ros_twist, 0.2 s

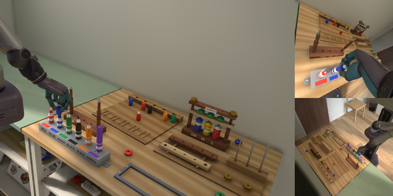R 352 67 131, 2 0 -100, 79 -62 1, 13, tips 15 32 124, 24 61 125, 6 61 125, -10 43 56, -22 42 51. Base. Camera -161 -701 616, 75 51 -42, 60 -79 11

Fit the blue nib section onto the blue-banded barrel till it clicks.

twist: {linear: {x: 0.002, y: 0.004, z: -0.008}, angular: {x: 0.00, y: 0.00, z: 0.00}}
gripper: {position: 0.000}
thumb: {thumb_x: 0.000, thumb_y: -0.006, thumb_z: 0.000}
index: {index_x: 0.003, index_y: 0.006, index_z: 0.002}
middle: {middle_x: 0.000, middle_y: 0.006, middle_z: 0.002}
ring: {ring_x: 0.000, ring_y: 0.000, ring_z: 0.000}
little: {little_x: 0.000, little_y: 0.000, little_z: 0.000}
cmd_vel: {linear: {x: 0.000, y: 0.000}, angular: {z: 0.00}}
